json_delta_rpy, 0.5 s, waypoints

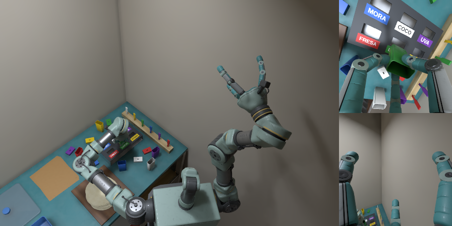R 230 -145 981, 96 21 18, 27 -86 -44, 142, tips 0 -82 147, 71 41 147, -71 41 147. L 566 282 170, 28 5 -96, 95 9 28, 27, tips 0 22 146, 17 -10 146, -19 -11 146. Base. Camera -376 213 1533, 63 -15 -76, -15 -99 7

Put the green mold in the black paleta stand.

{"right": {"position": {"x": 0.2, "y": -0.2, "z": -0.1}, "index": {"index_x": -0.1, "index_y": 0.0, "index_z": 0.0}, "middle": {"middle_x": 0.1, "middle_y": 0.0, "middle_z": 0.0}}, "left": {"position": {"x": 13.1, "y": 6.1, "z": -14.0}, "rotation": {"roll": -0.9, "pitch": -2.0, "yaw": 3.8}, "grip": 0.08, "thumb": {"thumb_x": 0.0, "thumb_y": -11.9, "thumb_z": -4.5}, "index": {"index_x": -12.0, "index_y": 6.9, "index_z": -6.0}, "middle": {"middle_x": 12.0, "middle_y": 12.0, "middle_z": -7.0}}, "base": {"forward": -0.1, "left": 0.1, "turn_left": 0.0}}
